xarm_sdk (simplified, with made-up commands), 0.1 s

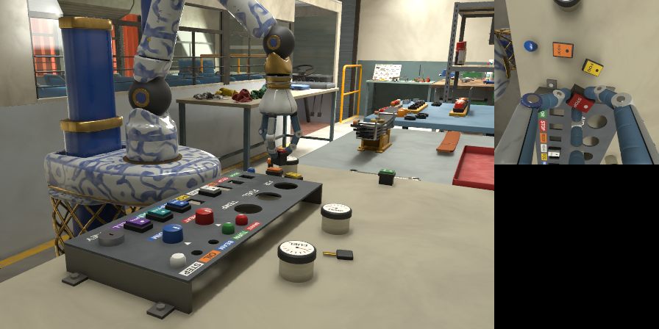R 415 40 100, 1 0 -100, 93 -38 1, 26, tips 0 -19 146, 19 11 146, -19 11 146. Base. Camera 846 -897 322, -47 85 -24, 88 48 1
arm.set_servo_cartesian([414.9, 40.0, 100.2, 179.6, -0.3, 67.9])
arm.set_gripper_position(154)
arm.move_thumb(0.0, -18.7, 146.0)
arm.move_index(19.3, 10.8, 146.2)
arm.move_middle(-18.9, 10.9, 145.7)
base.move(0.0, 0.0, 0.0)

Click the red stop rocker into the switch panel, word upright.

arm.set_servo_cartesian([396.4, -20.2, 98.9, 180.0, 0.3, 79.9])
arm.set_gripper_position(67)
arm.move_thumb(0.0, -11.4, 142.9)
arm.move_index(8.4, 5.6, 141.7)
arm.move_middle(-8.4, 6.6, 140.9)
base.move(0.0, -0.1, 0.0)
